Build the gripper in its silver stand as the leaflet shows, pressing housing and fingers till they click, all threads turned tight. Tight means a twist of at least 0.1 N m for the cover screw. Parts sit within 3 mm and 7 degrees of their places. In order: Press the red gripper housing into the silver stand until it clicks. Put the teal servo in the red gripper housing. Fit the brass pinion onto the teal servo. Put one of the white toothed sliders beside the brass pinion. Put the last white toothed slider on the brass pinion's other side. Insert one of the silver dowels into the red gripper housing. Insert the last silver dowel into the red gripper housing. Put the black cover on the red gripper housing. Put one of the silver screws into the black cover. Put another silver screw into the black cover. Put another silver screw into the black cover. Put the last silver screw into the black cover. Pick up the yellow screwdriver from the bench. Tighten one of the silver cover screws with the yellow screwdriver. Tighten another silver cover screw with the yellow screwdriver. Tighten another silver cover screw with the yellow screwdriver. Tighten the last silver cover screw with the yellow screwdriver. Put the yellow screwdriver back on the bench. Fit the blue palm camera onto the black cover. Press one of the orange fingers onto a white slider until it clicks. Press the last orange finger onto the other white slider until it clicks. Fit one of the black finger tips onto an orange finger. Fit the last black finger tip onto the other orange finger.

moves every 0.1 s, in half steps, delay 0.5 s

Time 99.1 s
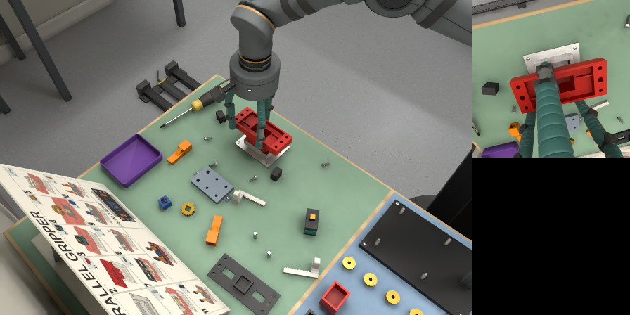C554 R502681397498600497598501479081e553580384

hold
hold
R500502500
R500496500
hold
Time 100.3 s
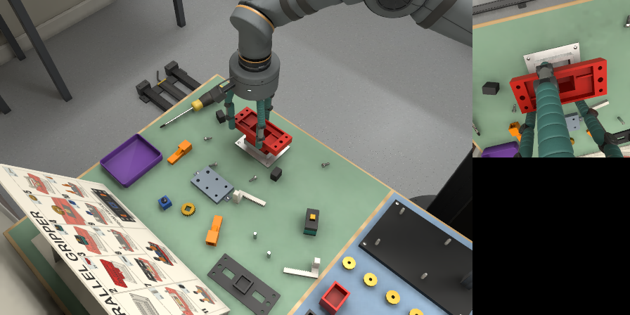C554 R502681397498600497598501479081e553580384

R499506503500500500500
R498508501500496500500
R498508501500498500500
R497508499500502500500
hold
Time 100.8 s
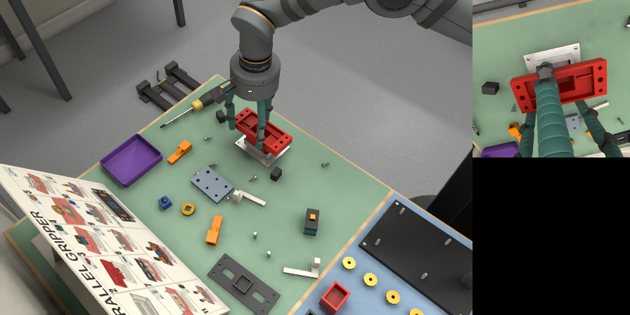C554 R502681397498600497598502479081e553580384

R499508498
hold
R500508500
R500508500500498500500
hold
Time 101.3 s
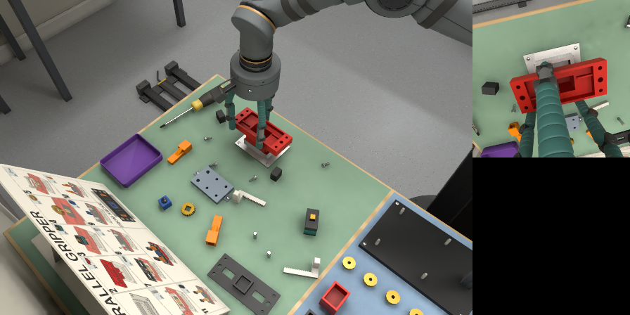C554 R502681397497600497598502479081e553580384

hold
R500502500
R500496500
hold
R503496501
R501500502
R501504502
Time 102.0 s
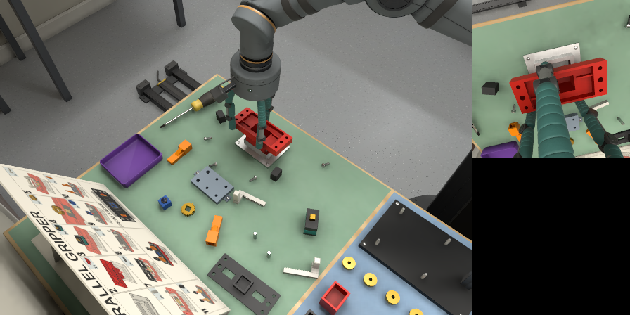C554 R502681397497600497598502479081e553580384

R502506499500498500500
hold
R502504499499502498500
R501506502499506498500
R499506503500500500500
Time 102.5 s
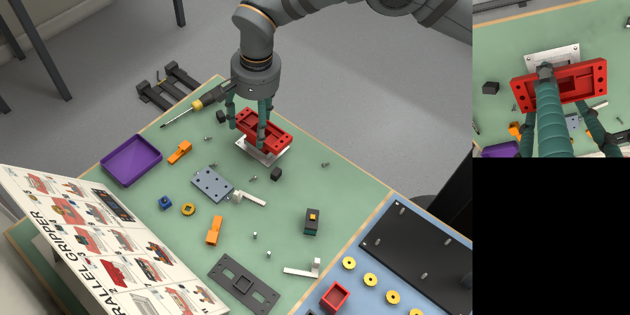C554 R502681397497600497598502480081e554579384

R499508503500494500500
R498508501502498499500
R497508499502504499500
hold
R500508500
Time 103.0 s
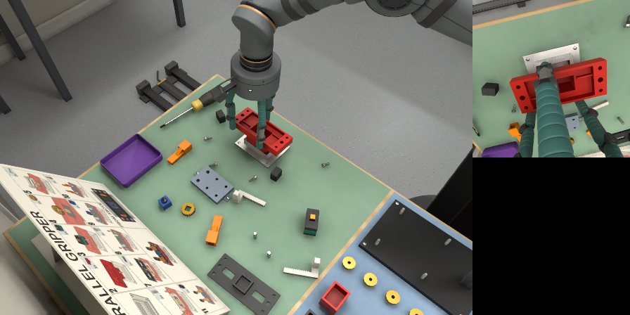C554 R502681397497600497598502478081e554580384

hold
R500508500500498500500
hold
hold
R500502500
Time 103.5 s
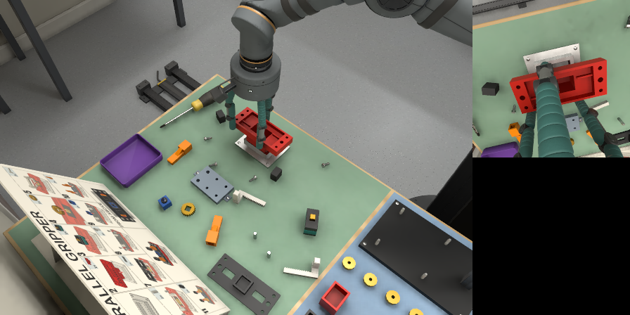C554 R502681397498600497598502479081e553580384

R500496500
R497496499
R497496497
R497500499
R497504499
R499506498500498500500
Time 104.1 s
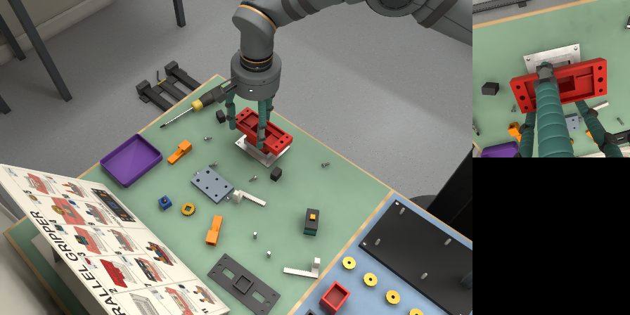C554 R502681397497600497598502480081e554580384

hold
R500504500500502500500
R499506503500504500500
R499508503500500500500
R498508501500496500500
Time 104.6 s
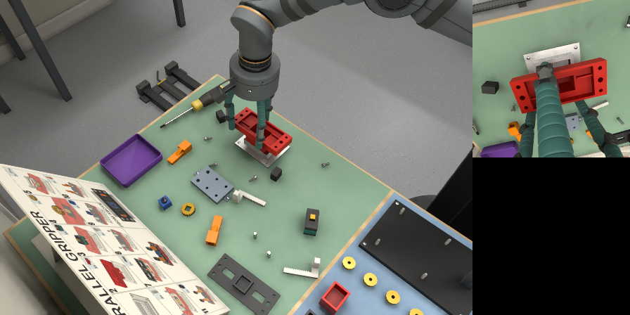C554 R502681396498600497598502480081e553580384

R498508501500498500500
R497508499500502500500
hold
hold
hold
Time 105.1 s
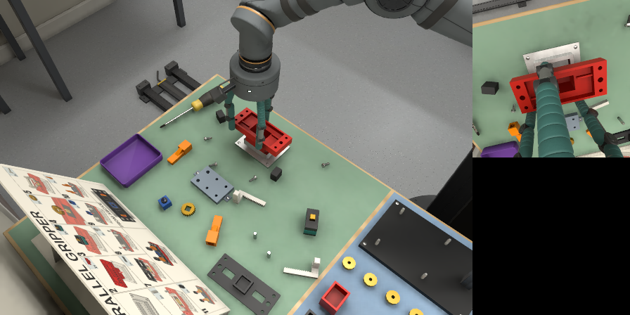C554 R502681396497600497598502479081e553580384

R498508501
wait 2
R500502500
R500496500
R499496503
R500496504
R502500504
R500504500
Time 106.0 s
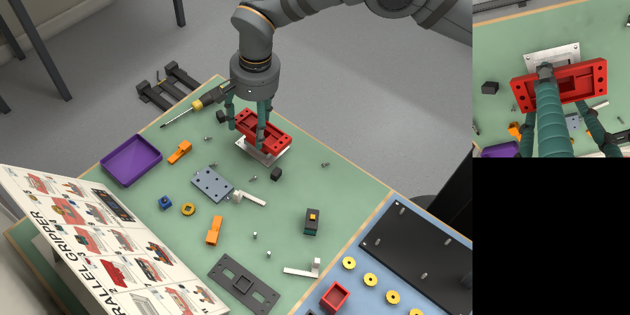C554 R502681396497600497598502479081e553580384

R501506497500498500500
hold
R500508500497502499500
R501508502497506499500
R501510502497500499500
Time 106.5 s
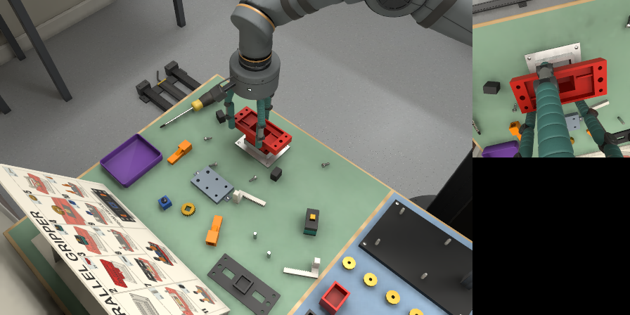C554 R502681397497600497598502479081e553580384

R500510500500494500500
R499510498500498500500
R497510499498504501500
R499510498
hold
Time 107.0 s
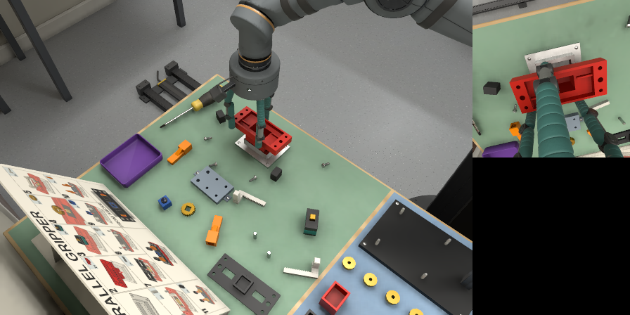C554 R502681397497600498598502478081e553580384

R502510499497498499500
hold
R500510500
hold
hold
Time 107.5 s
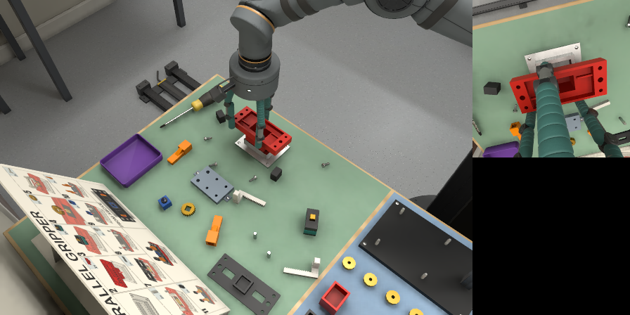C554 R502681397497600498598502478081e553580384

R500502500500500500500
R500496500
hold
R502496499
R501500497
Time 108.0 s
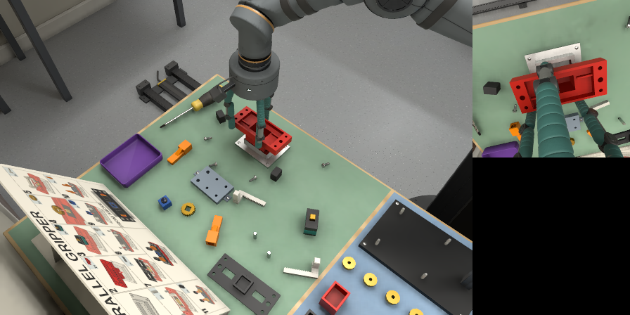C554 R502681397498600498598502479081e553581384

R499504498
R499506498500498500500
R502504499
R503504501498502501500
R501506502
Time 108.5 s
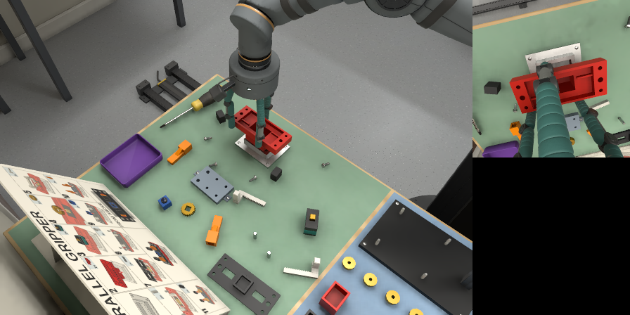C554 R502680397498600498598502479081e553580384

hold
R500508500499496498500
R500508500500498500500
R498508501498502501500
R500508500
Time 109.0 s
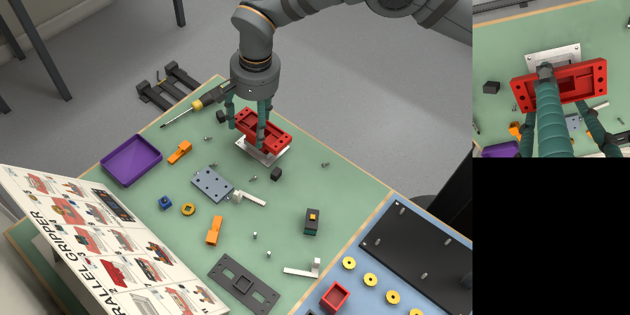C554 R502681397497600498598502479081e553580383

hold
hold
R500508500
hold
hold
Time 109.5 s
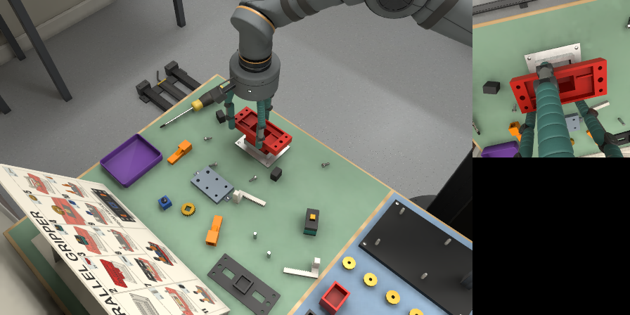C554 R502681397497600498598502479081e553580383

R500502500
R500494500499500498500
R505492502502500495500
R509490505506500493500
R506494504507500495500
hold
R500500500
hold
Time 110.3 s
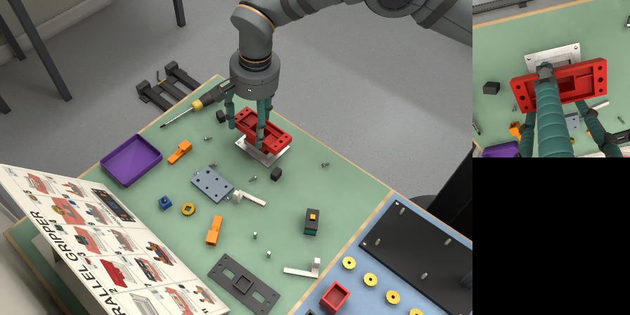C554 R502681397498600497598502479081e553580384

hold
R500502500
R500506500
R500508500
R500506500499500503500
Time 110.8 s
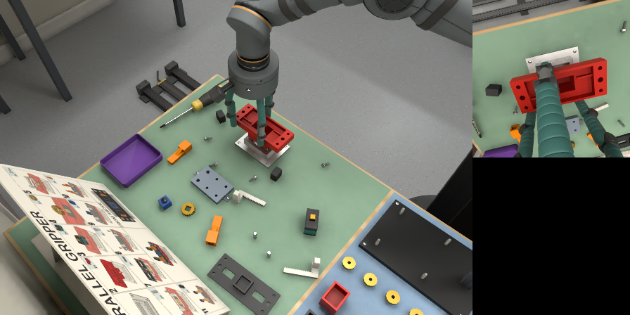C554 R503679398501600501598499479081e553580383

R500506500
R500506500500500500500
R500506500
R500504500
hold
hold
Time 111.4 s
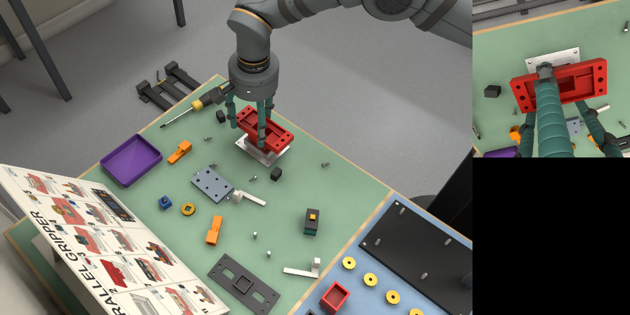C554 R503681398500600501598500479081e553581383

hold
R500506500
R500512500
R500516500
R500518500
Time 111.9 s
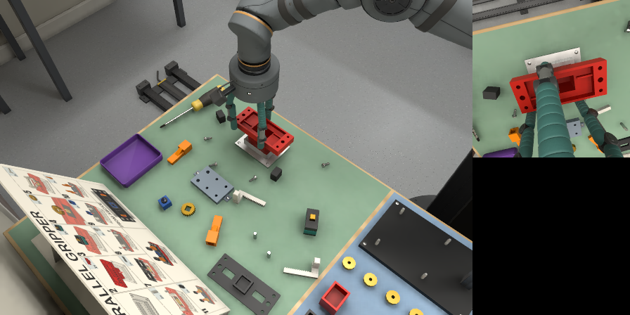C554 R503682398500600501598500479081e553581383

R500518500
R500516500
R500518500
R500520500
hold
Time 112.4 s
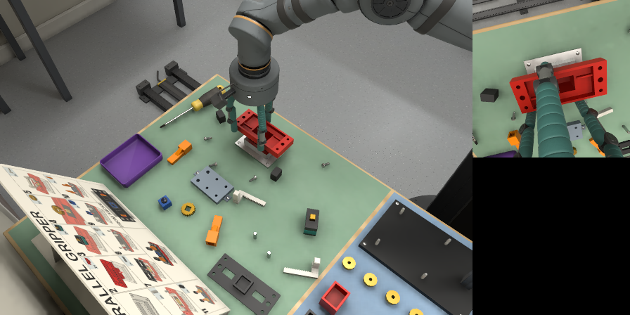C554 R503685398501600501598500479081e552583383

hold
R500510500
R500502500
R500498500
R500496500
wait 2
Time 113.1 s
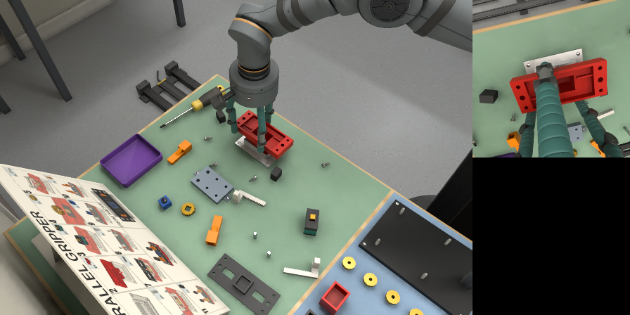C554 R503685398501600501598499479081e551584383

hold
R500494500
R500490500
R500494500
R500504500
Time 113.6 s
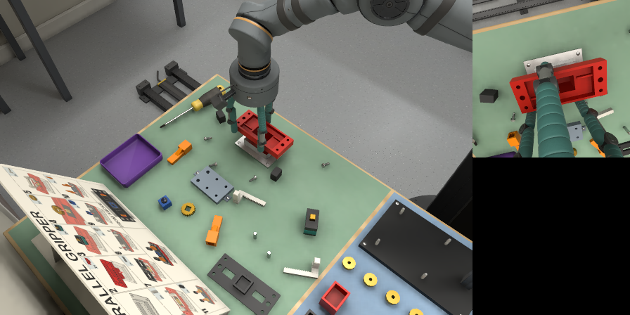C554 R503685398500600501598500479081e552583383

R500516500
R500522500
R500518500
R500522500
hold
hold
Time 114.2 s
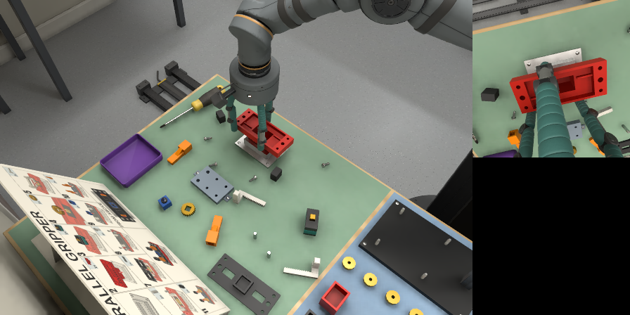C554 R503684398500600501598500479081e552583383

R500510500
R500500500
R500496500
R500494500
hold
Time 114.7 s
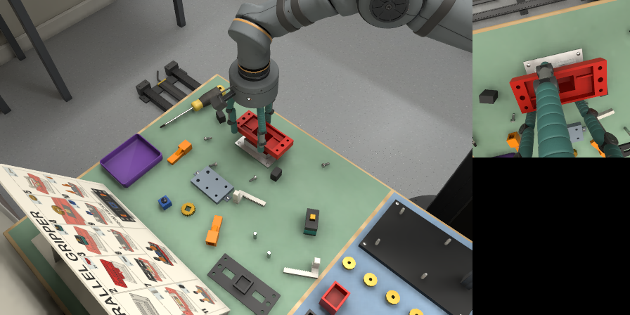C554 R503686398501600501598499479081e551584383

hold
R500496500
R500498500498500501514
hold
hold
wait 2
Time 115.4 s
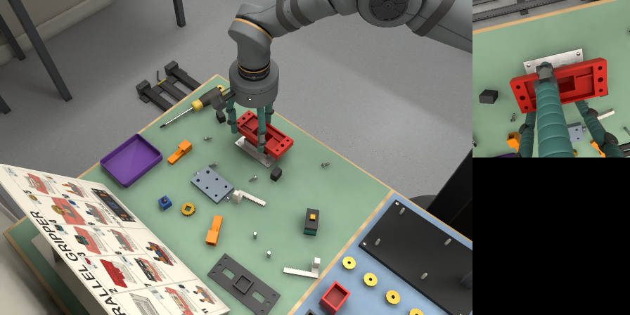C554 R503686398501600501598499479081e552583383

hold
R503484497
R506468489500500500489
R521466456500504500500
R539474423500512500478
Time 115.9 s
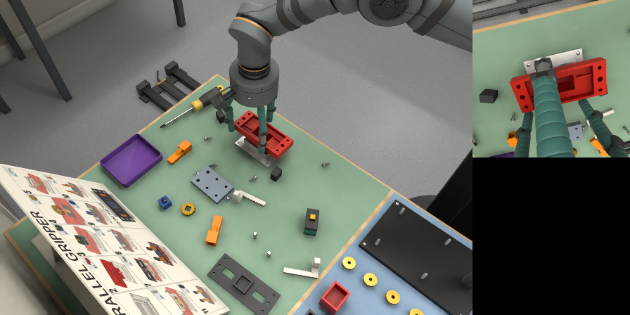C554 R503685398501600501598500479095e552583383

R549486401502520499500
R553494399502528499479
R552498402499532498500
R552498402499532498477
R551500400499530498500
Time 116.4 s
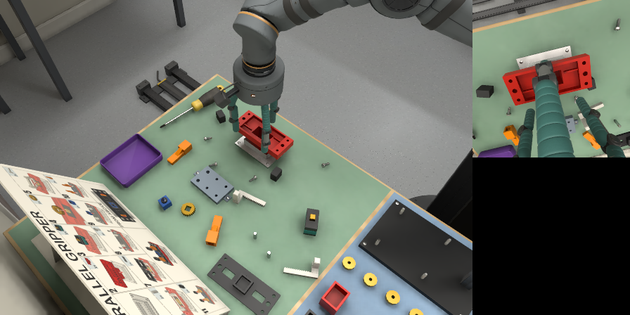C554 R506680392500600500597500477083e554578380

R550500398499530498480e528474434
R552500402499528498500
R548500408499524498486
R539500427499514498500
R525500452499506498500
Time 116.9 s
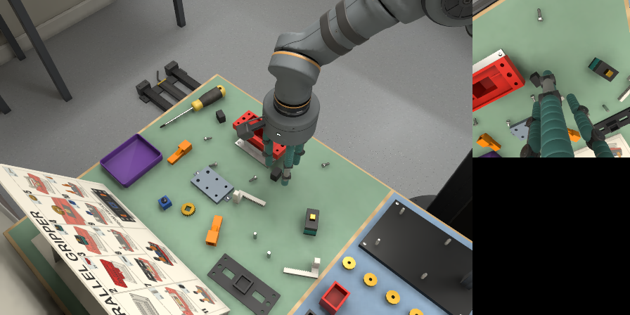C554 R520678365499600500588501452048e563567360

R510500478
hold
R500500500
hold
hold
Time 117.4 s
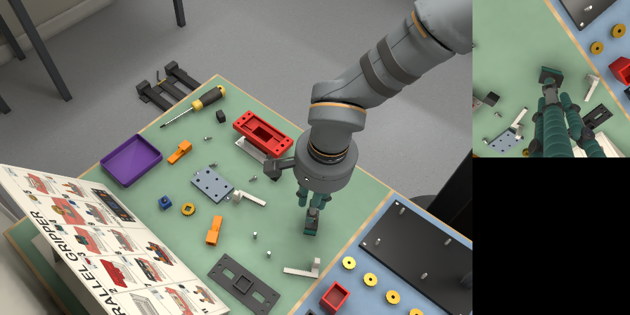C554 R532678342500600500576501436027e571561344

R501512502
R500526504
R500536504502500499500
R499538503
R500528500
R500516500
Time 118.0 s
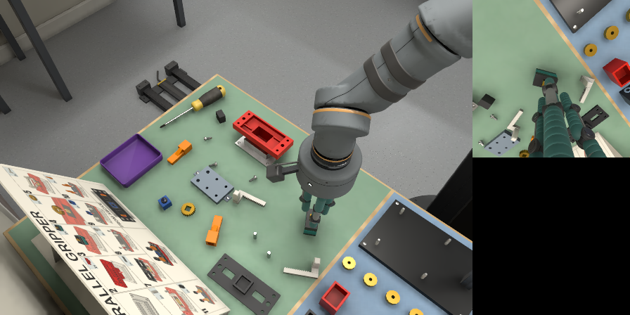C554 R533678341500600500576500435027e572561342

R500506500
hold
hold
R500500500500500500482
hold
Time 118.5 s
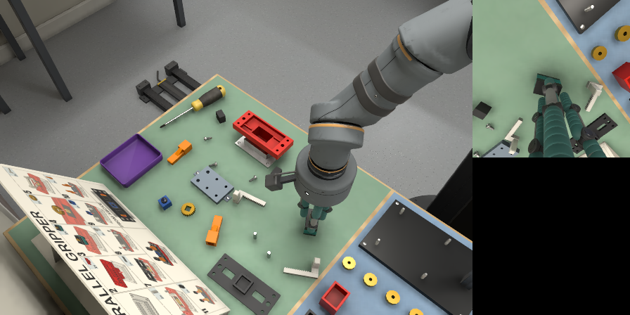C554 R533686341501600501576500435027e568566342

hold
hold
hold
hold
R500500500500500500494
hold
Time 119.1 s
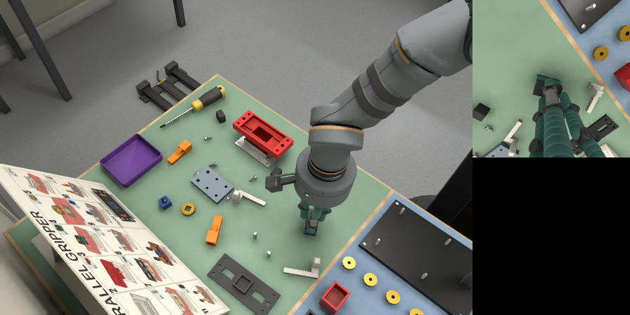C554 R533687341501600501576500435022e568567342

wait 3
R500482500
R499460503
R494434516500498500500
R486420534500492500500
R473434564500474500500
R463460587499454498500
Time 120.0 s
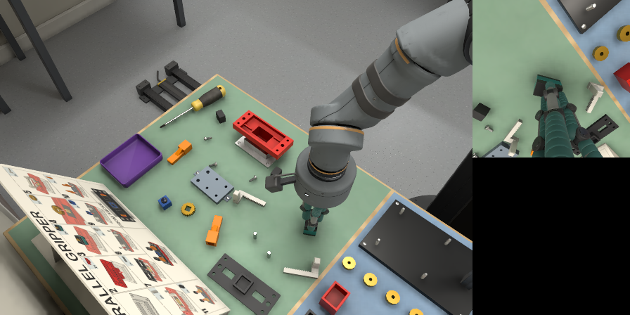C554 R533687341501600501576500435014e568567342

R456482601497440499500
R456492606498434501500
R458496605499432503500
R457498603499430503500
R457500603499432503500
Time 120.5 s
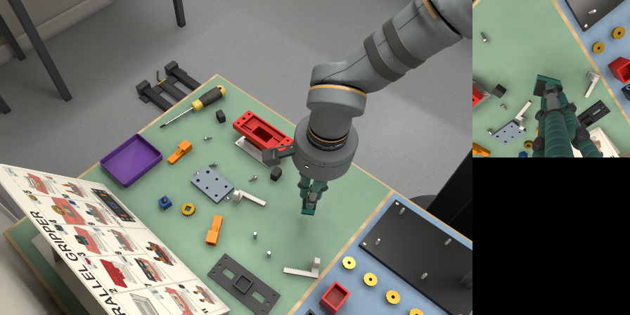C554 R530671348500600501582501442014e573558347

R458502600499438503500
R461508588501456502500
R471516569501476502500
R484522539
R495522513
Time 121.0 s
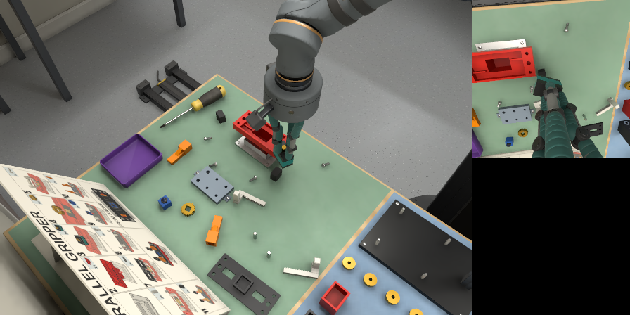C554 R518669376500600500600500498014e565561367

R498512501
R499504498501500502500
hold
hold
R501502497
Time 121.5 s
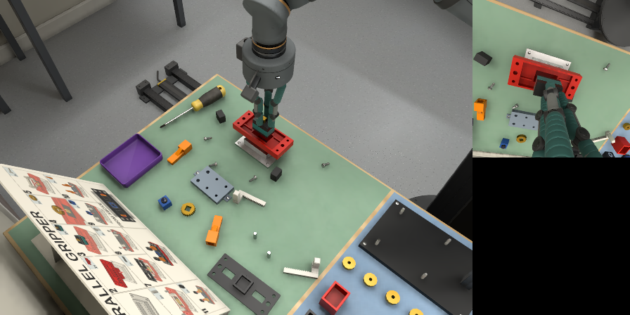C554 R509672396500600499595500532014e558569382

R501506497
R502508499
R501506502
R500506500
R500506500
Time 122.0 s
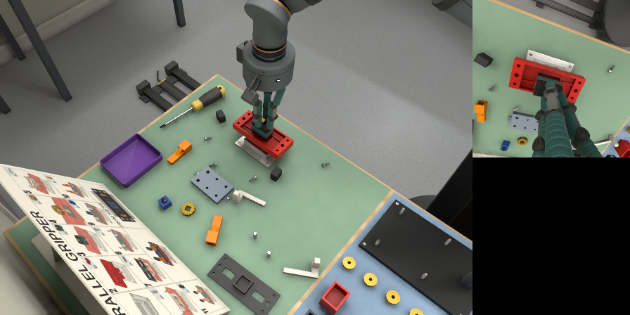C554 R509673396499600499595501532014e558570382

R500506500
R500506500
hold
hold
hold
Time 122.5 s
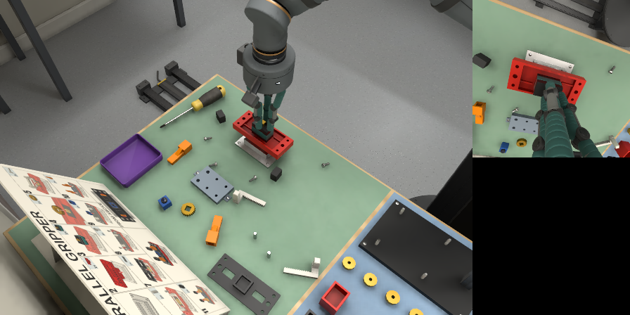C554 R509675396499600499595501532014e558571382

R500504500
R500510500
R500522500
R500532500
R500532500
R500524500
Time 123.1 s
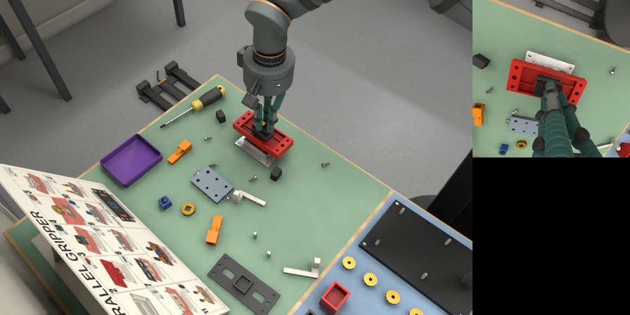C554 R509676396499600499595501532014e557571382

R500514500
R500508500
hold
hold
R500502500
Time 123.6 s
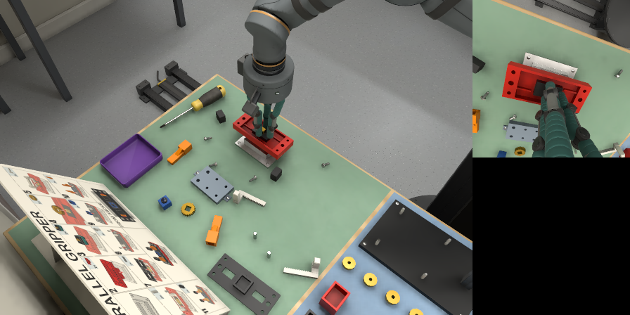C554 R509683396499600499595501532014e556575383

R500500500500500500510
R500500500500500500504
hold
hold
hold
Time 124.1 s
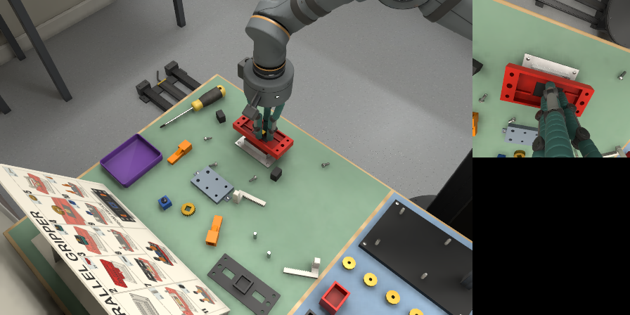C554 R509684396499600499595501532014e555576383

hold
R500480500
R500462500
R503450501
R502456499
R500472500
hold
